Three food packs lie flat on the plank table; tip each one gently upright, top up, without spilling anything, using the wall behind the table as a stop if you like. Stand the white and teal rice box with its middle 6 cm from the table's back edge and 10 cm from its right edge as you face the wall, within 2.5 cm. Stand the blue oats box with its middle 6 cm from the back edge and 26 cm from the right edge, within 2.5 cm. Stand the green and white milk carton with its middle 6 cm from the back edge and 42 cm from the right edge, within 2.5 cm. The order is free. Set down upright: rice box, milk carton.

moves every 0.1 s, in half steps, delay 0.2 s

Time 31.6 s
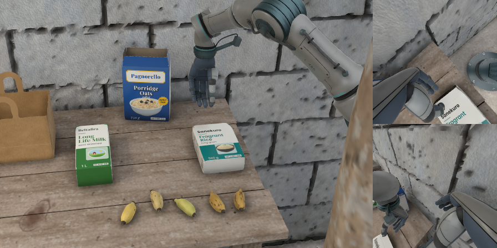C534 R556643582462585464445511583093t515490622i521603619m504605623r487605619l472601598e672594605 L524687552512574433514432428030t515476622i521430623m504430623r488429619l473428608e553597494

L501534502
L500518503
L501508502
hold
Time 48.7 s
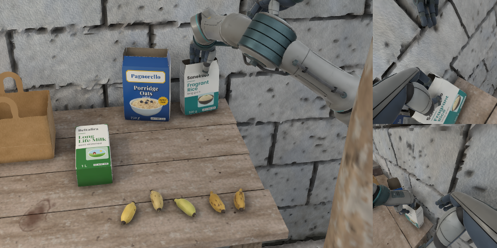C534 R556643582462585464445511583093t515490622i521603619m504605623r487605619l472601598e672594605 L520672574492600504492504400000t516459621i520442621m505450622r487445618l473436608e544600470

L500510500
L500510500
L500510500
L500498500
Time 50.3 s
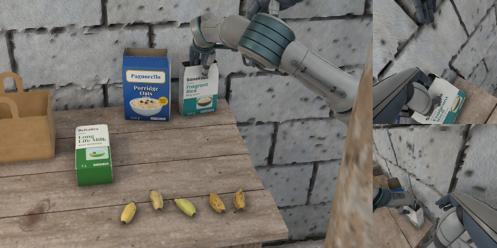C534 R556643582462585464445511583093t515490622i521603619m504605623r487605619l472601598e672594605 L520674575491600504492504400000t515460621i522441622m506450622r487445618l473436608e544601471

Lt500502500i500498500m500498500r500498500l500498500
Lt499504500i500495500m501495500r500495500l500495500
Li500496500l500498500
Li500499500l500503500
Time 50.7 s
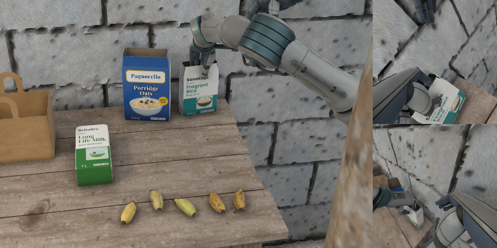C534 R556643582462585464445511583093t515490622i521603619m504605623r487605619l472601598e672594605 L520674575491600504492504400002t516462622i522440622m505449623r487445618l473435608e544601471

Li500505500
Li500507500
L500494500
L502484499i500505499
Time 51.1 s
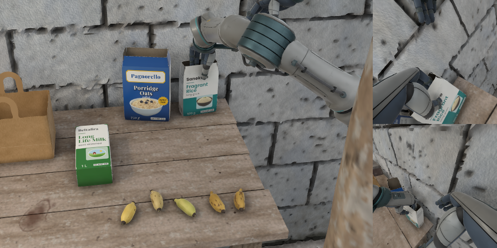C534 R556643582462585464445511583093t515490622i521603619m504605623r487605619l472601598e672594605 L520674575491600505492504400008t515465622i522438622m506445622r487441618l473436608e544601471

L500466497i499505499
L500446497
L500440497
L500448497i500499500
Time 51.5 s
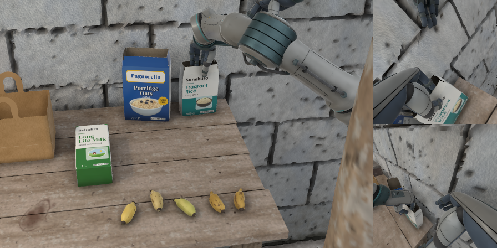C534 R556643582462585464445511583093t515490622i521603619m504605623r487605619l472601598e672594605 L520671574491600505493504400005t515465622i522444622m506445622r487441618l473437608e545600470

L500464500t500501500i500497501m500494500r500498501
L500486500t500502500i500495501m499493500l500499500
Li500495501r500497501
Li500496501
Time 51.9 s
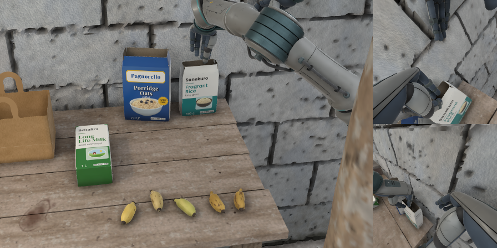C534 R556643582462585464445511583093t515490622i521603619m504605623r487605619l472601598e672594605 L520660574491600505492504400006t515465622i521444621m506444622r487440618l473437608e547596468

Ll500499500
L498496486500496500500t500511500i500487500m499489500r500490500l500489500
L497490463500488500500t500523500i500477500m499479500r500477500l500480498
L495484436500482500500t500533500i500470499m500472501r500473501l499475495
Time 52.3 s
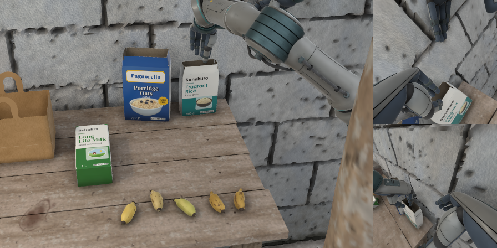C534 R556643582462585464445511583093t515490622i521603619m504605623r487605619l472601598e672594605 L520659574491600505492504400013t515467622i521439622m505438622r487438619l473436608e547596468

L493480417500478500500t500536499i500466494m500463498r500463498l499470489
L492478407500474500500t500532495i500475493m500468495r500474497l500477490
L491476406500474500500i500484494r500482496e541484418
L492478413499476498500i500490495r500490496l500491494e539492425
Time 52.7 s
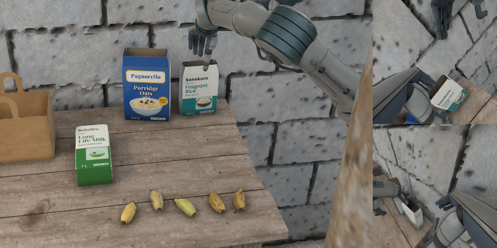C534 R556643582462585463445511582093t515490622i521603619m504605623r487605619l472601598e672594605 L519657561491600504504504400075t515498622i521408622m504408623r487408620l472409603e552592457

L494482424499480498500e531502434
L496488443497484500500e508526441
L497492463497490500500e487546451
L496494480498494501500e483542467
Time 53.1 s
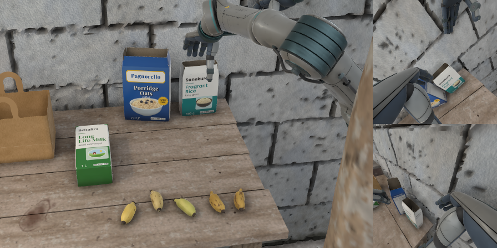C534 R556643582462585463445511582093t515490622i521603619m504605623r487605619l472601598e672594605 L517652543491600503522505403093t515518618i521390615m504387618r487388616l472392594e560590440

L496498493e491520486
Le497504500
hold
hold
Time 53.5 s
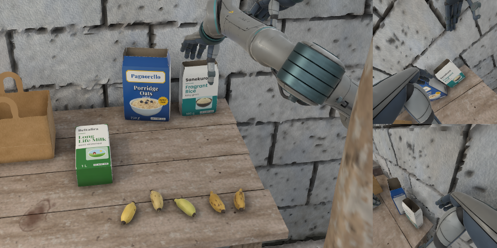C534 R556643582462585464445511583093t515490622i521603619m504605623r487605619l472601598e672594605 L517651537490600502527504404093t515518618i521388615m504387618r487387615l472391593e558598433

hold
L500500506503500497500
L499498517508502494500e495500507
L499494530514502491500e493498514
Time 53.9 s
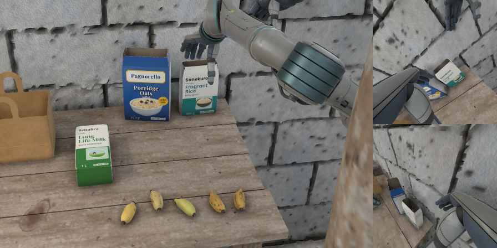C534 R556643582462585464445511583093t515490622i521603619m504605623r487605619l472601598e672594605 L517651537490599501527504404093t515518618i521388615m504387618r487387615l472391593e557598433

L495492541521502490500e490498516
L489486552528502490500e487498522
L478482561533500490500e484500527
L463478565539494491500e480502530
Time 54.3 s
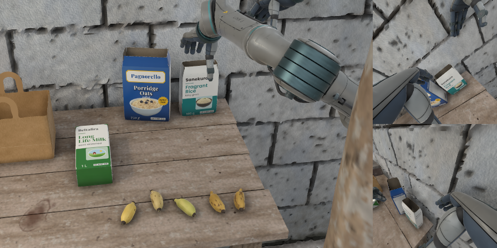C534 R556643582462585464445511583093t515490622i521603619m504605623r487605619l472601598e672594605 L516650544496599511526512404093t515518618i521388615m504387618r487387615l472391593e556597436

L447474568542486491500e477506535
L428472566543478495500e475508539
L407478560543468498500e474512543
L384484548541458502500e472516547
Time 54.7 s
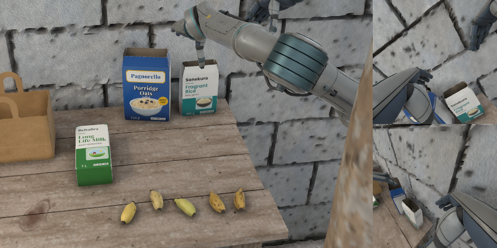C534 R556643582462585464445511583093t515490622i521603619m504605623r487605619l472601598e672594605 L509644559502593538532535412093t515518618i521388615m504387618r487387615l472391593e552598442

L364498528534448506500
L349508504523438509500e472526547
L346518479512432514500e475526548
L347528452497430515500e476528546
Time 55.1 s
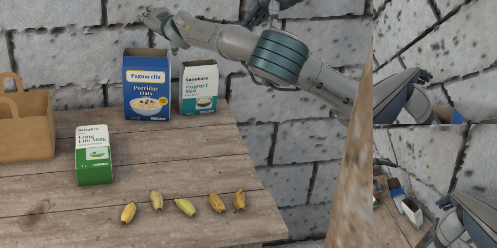C534 R556643582462585464445511583093t515490622i521603619m504605623r487605619l472601598e672594605 L485641569487578561554557438093t515518618i521388615m504387618r487387615l472391593e546601453

L357534430486428514500e478532542
L378542415478430508500e481532540
L403552407470434499500e484532540
L429560403465440490500e485532539
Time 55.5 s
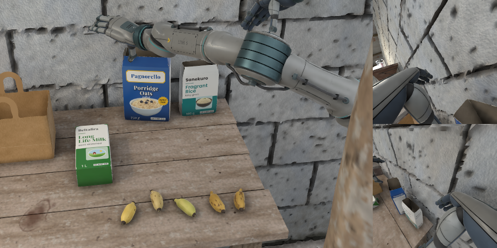C534 R556643582462585464445511583093t515490622i521603619m504605623r487605619l472601598e672594605 L451646560452575545571564470093t515518618i521388615m504387618r487387615l472391593e541607462

L454568402463444481500e488530536
L479572410467452476500e489530533
L497574419469458469500e492530531
L513572432472466466500e493528529
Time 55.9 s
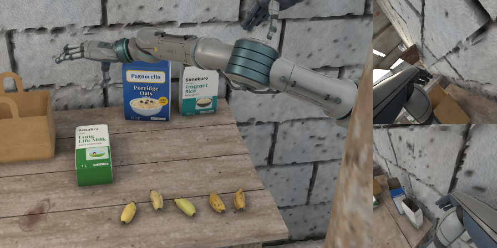C534 R556643582462585464445511583093t515490622i521603619m504605623r487605619l472601598e672594605 L435659538447585503584553491093t515518618i521388615m504387618r487387615l472391593e538613470

L523564444476472465500e495524525
L529554457481478469500e496522519
L530546467485482470500
L525536477491488477500
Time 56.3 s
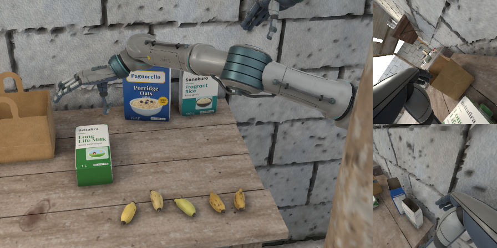C534 R556643582462585464445511583093t515490622i521603619m504605623r487605619l472601598e672594605 L437675522471592474595531506093t515518618i521388615m504387618r487387615l472391593e536619476

L517522486494492484500
L510510494495496491500
hold
L502502499
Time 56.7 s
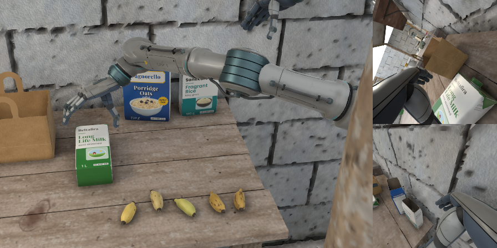C534 R556643582462585464445511583093t515490622i521603619m504605623r487605619l472601598e672594605 L443683516491593465598515514093t515518618i521388615m504387618r487387615l472391593e536622478

hold
hold
L497506500
L494516502
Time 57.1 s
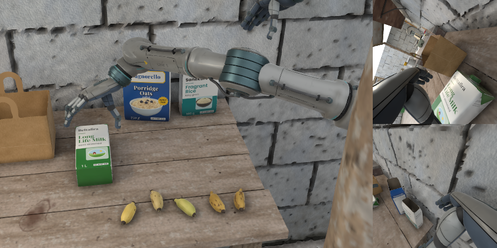C534 R556643582462585464445511583093t515490622i521603619m504605623r487605619l472601598e672594605 L444683516493593464598513514093t515518618i521388615m504387618r487387615l472391593e536623479

L491530502502500499500
L487538500
L487542500
L491540502501498502500
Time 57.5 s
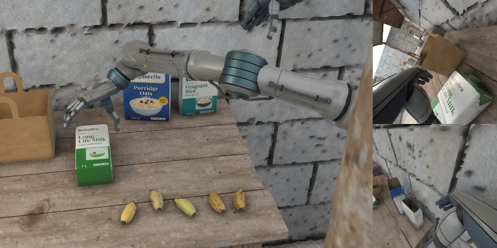C534 R556643582462585464445511583093t515490622i521603619m504605623r487605619l472601598e672594605 L443687516493593464598513514093t515518618i521388615m504387618r487387615l472391593e536625480

L496538501
L498536501
L500536500
L501534502
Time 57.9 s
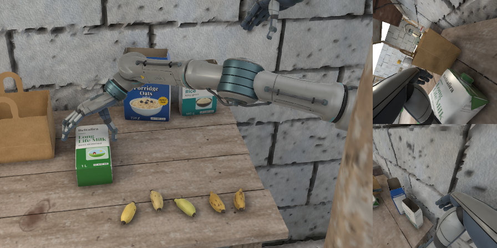C534 R556643582462585464445511583093t515490622i521603619m504605623r487605619l472601598e672594605 L441695516493593465598513515093t515518618i521388615m504387618r487387615l472391593e535631484

L500530500
L500526500
L500518500
L499514498t501499500
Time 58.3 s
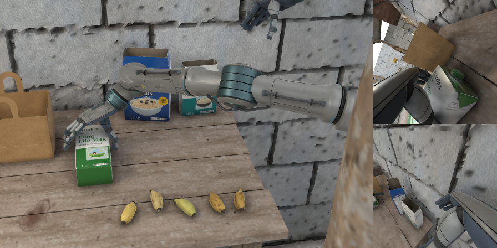C534 R556643582462585464445511583093t515490622i521603619m504605623r487605619l472601598e672594605 L441703516493593465598513515093t515518617i521388615m504387618r487387615l472391593e535635485

hold
L499508498
Li500501500
hold
